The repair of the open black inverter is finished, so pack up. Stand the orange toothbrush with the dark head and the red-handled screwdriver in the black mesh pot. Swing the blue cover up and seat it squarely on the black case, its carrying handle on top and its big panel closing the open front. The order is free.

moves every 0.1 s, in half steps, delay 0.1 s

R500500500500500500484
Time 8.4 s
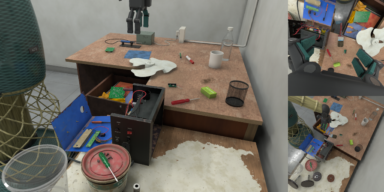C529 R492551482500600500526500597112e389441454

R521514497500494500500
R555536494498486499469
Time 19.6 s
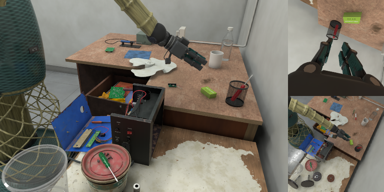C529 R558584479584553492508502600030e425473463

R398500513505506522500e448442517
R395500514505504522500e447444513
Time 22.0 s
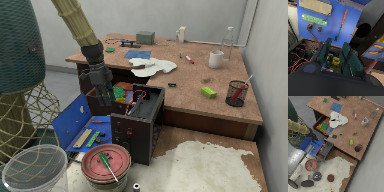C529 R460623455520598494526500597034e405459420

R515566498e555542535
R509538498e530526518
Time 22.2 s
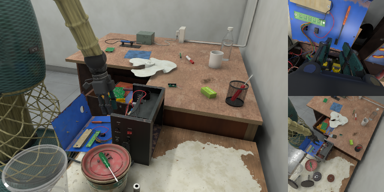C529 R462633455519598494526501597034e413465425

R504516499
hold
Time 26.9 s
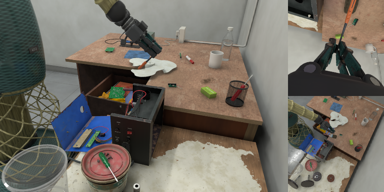C529 R514572482574567495516489598013e397447445

R602494475499498481500e557556449
R602494475499498481500e556558453
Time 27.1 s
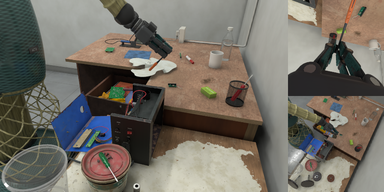C529 R525572480578562496515488598013e403452441

R600496474499498481500e555560456
R600496472499498481500e554564458
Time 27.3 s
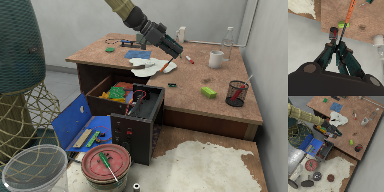C529 R536571477582557496513488598013e409458437

R600496472499498481500e551566462
R602496473499498481500e550570466
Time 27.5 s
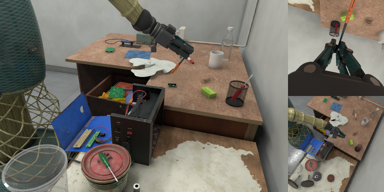C529 R547570475586551496512487598013e415464433

R602496473499498481500e552572468
R600496474499498481500e549574471
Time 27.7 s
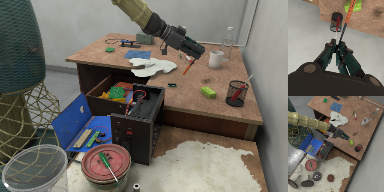C529 R559569473589546497510487599013e420471431

R600496474499498481500e548578475
R600496472499498481500e549584480
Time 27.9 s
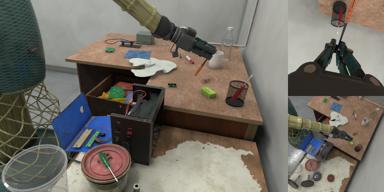C529 R570569470592540498509486599013e425478429

R600496472499498481500e548586483
R600498474499498481500e547592487
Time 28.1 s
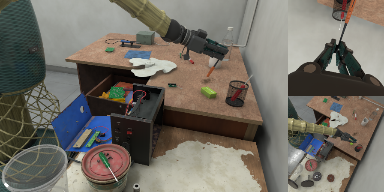C529 R581568468594534498507486599013e430486428

R600498474499498481500
R600498474499498481500
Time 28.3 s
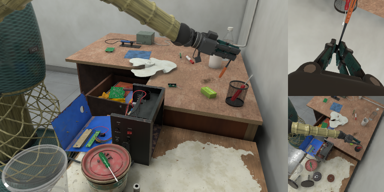C529 R592567465596528499505486599013e435496427

R593496475499498481500
R556500482
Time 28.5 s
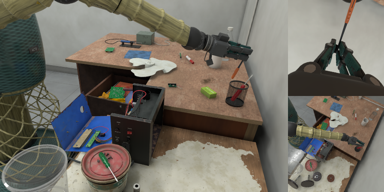C529 R603566463598521500504486599013e440506429

R517502492500500494500
hold
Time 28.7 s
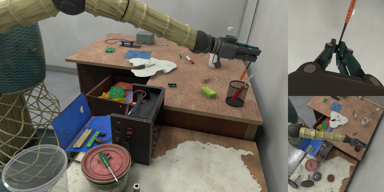C529 R608567462598518500503486599013e443514430

hold
hold
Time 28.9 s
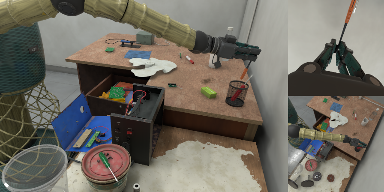C529 R608566462599517500503486599013e444515429

hold
R500500500
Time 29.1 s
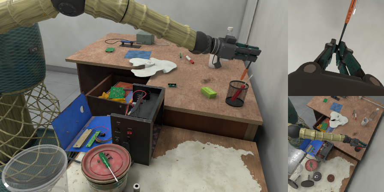C529 R608567462599517500503486599013e444515429

R499502502
hold
